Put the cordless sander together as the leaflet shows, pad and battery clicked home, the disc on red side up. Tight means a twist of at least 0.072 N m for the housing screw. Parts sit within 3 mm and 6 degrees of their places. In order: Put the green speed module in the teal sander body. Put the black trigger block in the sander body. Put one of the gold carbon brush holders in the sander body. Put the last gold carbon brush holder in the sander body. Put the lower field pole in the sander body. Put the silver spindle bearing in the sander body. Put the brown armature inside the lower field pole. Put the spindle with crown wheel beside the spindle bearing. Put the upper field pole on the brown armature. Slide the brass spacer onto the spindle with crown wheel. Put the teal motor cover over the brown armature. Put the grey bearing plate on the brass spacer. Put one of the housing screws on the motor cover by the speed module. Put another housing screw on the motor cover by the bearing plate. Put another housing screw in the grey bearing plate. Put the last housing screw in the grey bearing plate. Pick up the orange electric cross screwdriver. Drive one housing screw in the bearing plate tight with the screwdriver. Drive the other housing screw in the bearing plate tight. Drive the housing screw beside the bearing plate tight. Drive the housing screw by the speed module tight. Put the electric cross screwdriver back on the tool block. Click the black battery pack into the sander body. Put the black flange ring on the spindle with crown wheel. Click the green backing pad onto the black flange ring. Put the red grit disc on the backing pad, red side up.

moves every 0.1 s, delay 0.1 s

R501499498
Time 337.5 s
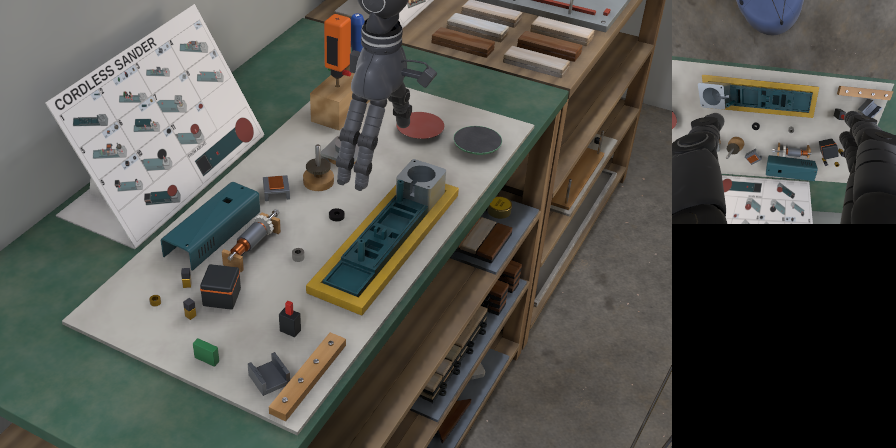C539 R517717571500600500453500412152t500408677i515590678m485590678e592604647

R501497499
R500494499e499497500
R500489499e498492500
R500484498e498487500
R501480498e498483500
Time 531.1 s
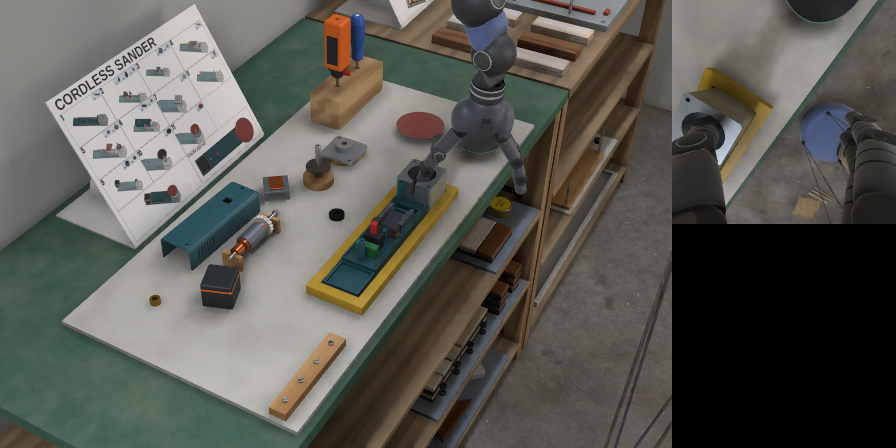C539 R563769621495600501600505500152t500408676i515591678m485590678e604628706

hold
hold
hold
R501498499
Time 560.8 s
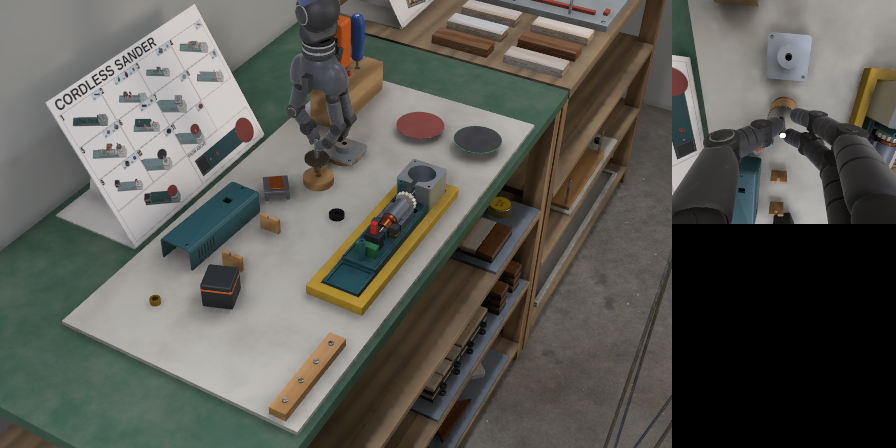C539 R492757637500600500587500451003t500487676i515517678m485509677e573623690

hold
R502486499e501491501
R505472498
R515460494
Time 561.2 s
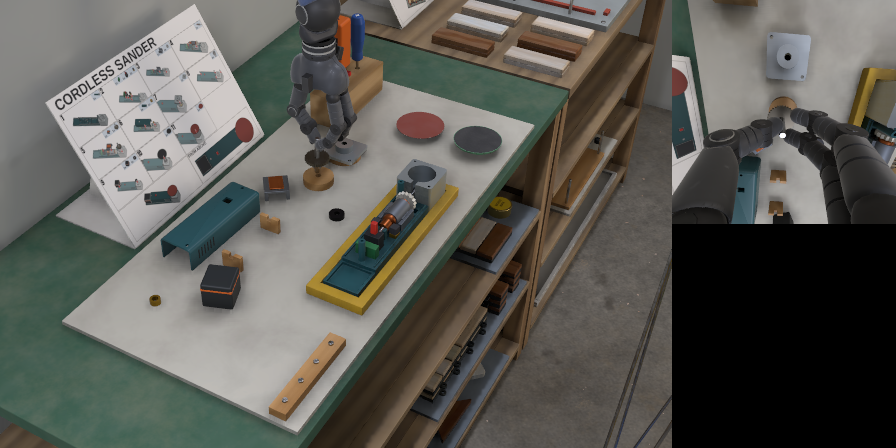C539 R492754637500600500587500451003t500487676i515517678m485509677e574619691

R528459489499500500500
R541467485498500501500
R550481483497500500500e531494520
R555492482497500500500
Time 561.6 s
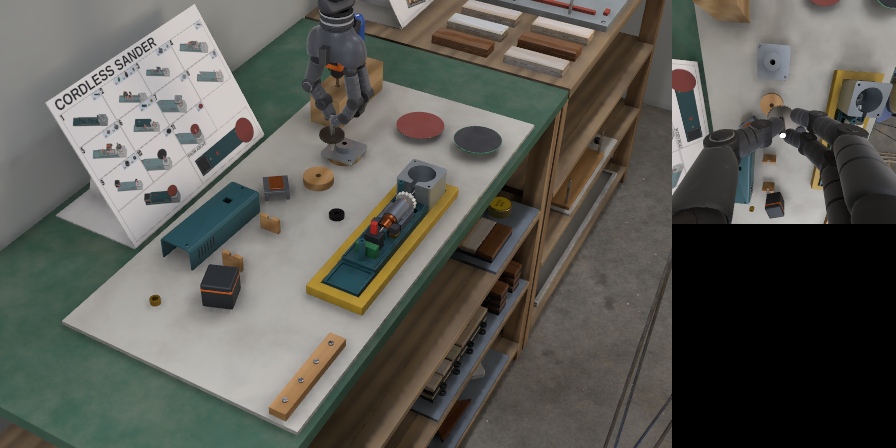C539 R501740633499600499587501451003t500487676i515517678m485509677e582615696

R554497481497500500500
R556500481497500500500
R553502481497499500500e530505515
R549511483497499500500
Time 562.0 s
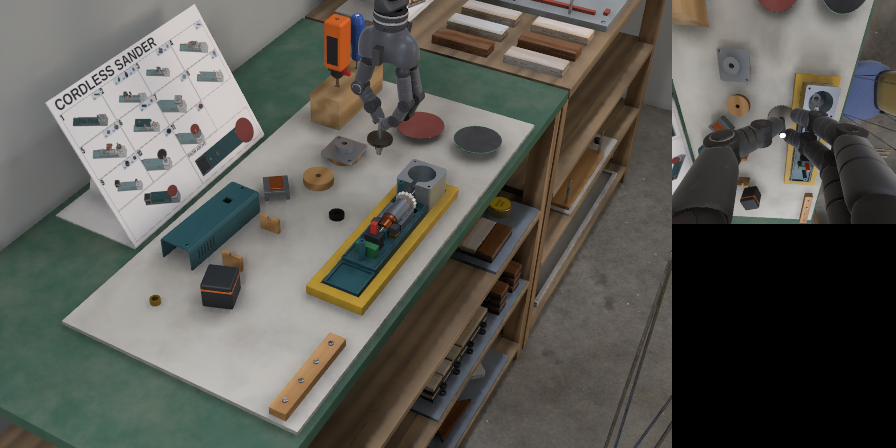C539 R527739626497600495587500451003t500487676i515517678m485510677e598616705

R541519485
R525523491
R509521496
R501513498
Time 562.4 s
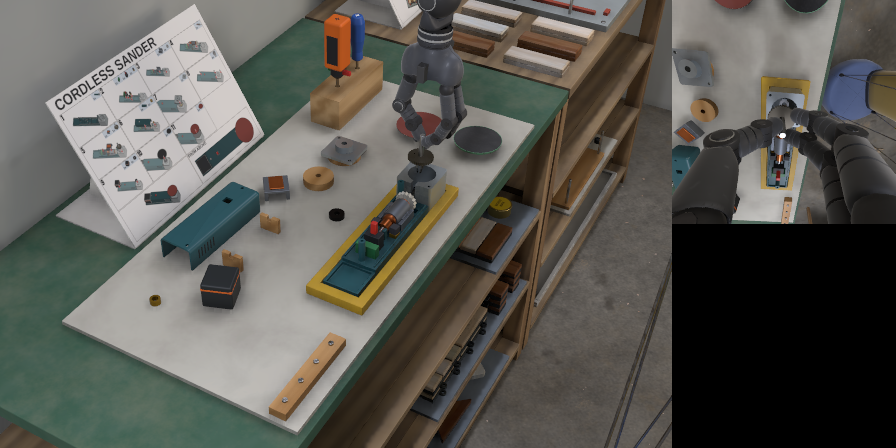C539 R540746621497600493588499452003t500487676i515517678m485510677e602620707

R500504499499500500500
hold
hold
hold
